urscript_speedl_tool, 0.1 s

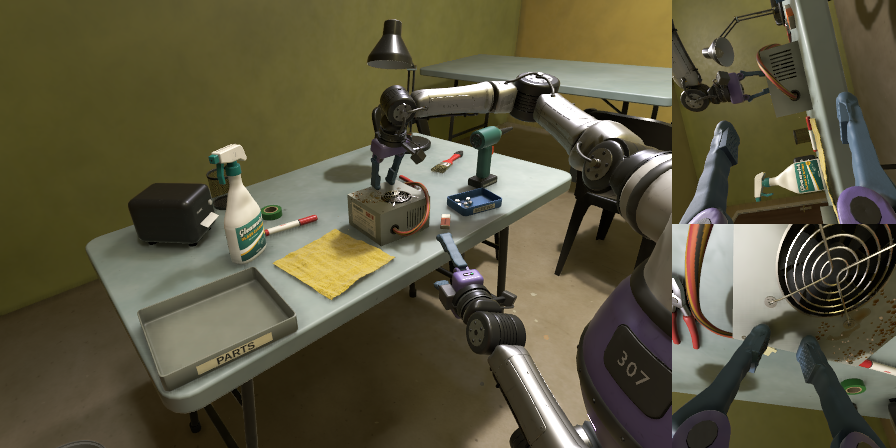R 90 445 1026, -15 96 23, -84 0 -54, 30. L 182 504 727, -18 0 98, 0 100 0, 100. Camera 548, -3 48 88, 100 7 0

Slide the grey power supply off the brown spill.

speedl(in_tool([0.092, 0.028, -0.025, -0.01, 0.04, -0.28]), a=5) # right
rq_move(178) # right
speedl(in_tool([0.000, 0.000, 0.000, 0.00, 0.00, 0.00]), a=5) # left
rq_move(0) # left
